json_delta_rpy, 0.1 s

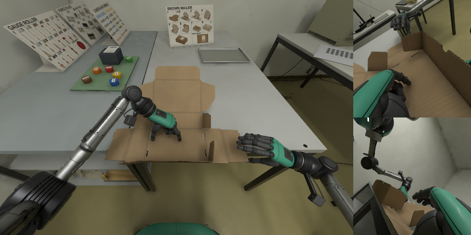R 401 -242 755, 33 79 -51, 6 53 85, 96, tips 15 -13 123, 21 106 124, 4 106 126, -13 107 122, -28 103 103. L 474 39 735, -17 0 -99, 1 100 0, 65, tips 14 9 124, 15 -99 125, 6 -43 75, -10 -40 66, -21 -39 60. Base. Head 0 34. Camera 193 0 1187, 66 0 -75, 0 -100 0

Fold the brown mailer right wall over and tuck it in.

{"right": {"position": {"x": 1.1, "y": 7.3, "z": 10.4}}, "left": {"grip": 0.57, "index": {"index_x": 0.2, "index_y": -1.1, "index_z": -0.7}}}
